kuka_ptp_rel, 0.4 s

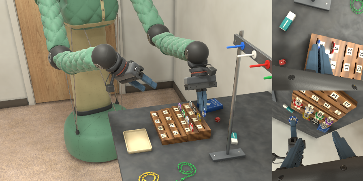R joints 54 5 -14 62 -121 92 79, 1029 -51 191, 11 73 -68, -81 -32 -48, 59. L joints 58 -1 -11 48 10 -77 -3, 1141 124 112, 46 -10 -88, -21 -98 0, 2. Torso joints 695. Camera 2045 -497 774, -82 32 -47, 38 92 -4

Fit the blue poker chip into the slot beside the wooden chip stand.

L: PTP_REL {A1 0.71, A2 -0.42, A3 -0.03, A4 -4.37, A5 -0.06, A6 3.58, A7 -0.42}
L: GRIP(0.0)
